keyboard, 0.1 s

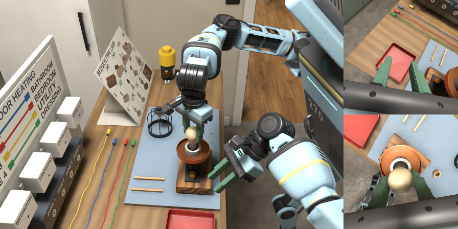R 37 692 736, 0 100 0, -68 0 74, 44. L 88 688 543, -68 71 -18, -25 0 97, 35. Base. Camera 927, -3 64 77, 100 4 0

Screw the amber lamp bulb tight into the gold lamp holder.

R> f2 x11
